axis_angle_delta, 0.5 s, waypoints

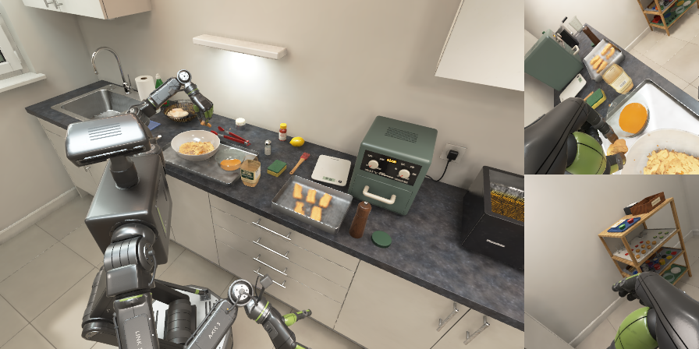R 486 -419 111, 90 -4 -43, -4 -100 0, 96, tips 15 -12 123, 21 106 124, 4 106 126, -13 107 121, -27 101 104. L 243 580 226, 3 2 -100, -70 72 -1, 6, tips 15 -30 125, 16 -59 126, 7 -44 73, -10 -41 64, -22 -39 59. Base. Camera 290 -697 911, 15 76 -63, 98 -18 1

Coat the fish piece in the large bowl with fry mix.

right position: 0.1 0.0 0.0; rotation: 0.86 0.41 0.31 0.1; thumb: 0.0 -0.1 0.0; index: 0.0 0.0 0.0; middle: 0.0 0.0 0.0; ring: 0.0 -0.1 0.0; little: -0.1 0.3 -0.2
left position: 10.9 -7.2 0.1; rotation: 0.58 -0.50 0.64 4.1; gripper: 0.0; thumb: 0.0 -0.3 -0.1; index: 0.0 0.3 -0.1; middle: 0.0 0.0 -0.1; little: 0.0 0.0 0.0
